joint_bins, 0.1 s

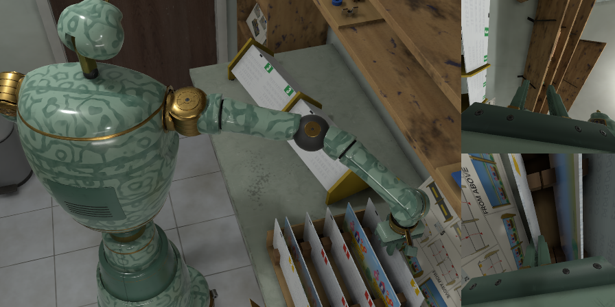R joints 107 89 109 38 40 84 10, -99 -805 120, 1 -1 -100, -40 91 -1, 2. L joints 28 18 -73 76 -136 -73 -60, 381 -49 152, 29 -71 64, -23 60 77, 36. Torso joints 422. Base. Camera -908 -519 1357, 66 12 -74, 16 -99 -2

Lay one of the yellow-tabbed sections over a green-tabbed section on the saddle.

126 126 125 132 132 130 125 0 128 128 128 128 128 128 128 83 128 128 128 128
